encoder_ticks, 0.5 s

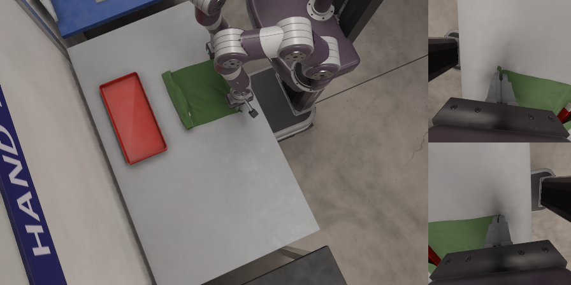R joints -26 43 44 111 1 -19 -65, 258 -91 13, 2 1 -100, -100 -1 -2, 2. L joints -19 39 51 107 1 -16 -71, 267 118 13, 1 0 -100, 100 1 1, 5. Torso joints 792. Base. Camera 514 528 1462, -7 -21 -98, -93 38 -1
1748,2538,2549,3314,2054,1827,1313,2,1831,2488,2625,3261,2057,1864,1240,5,792,0,0,2048

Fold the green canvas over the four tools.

1751,2545,2550,3308,2046,1825,1317,0,1838,2493,2624,3256,2038,1871,1252,0,791,0,0,2048
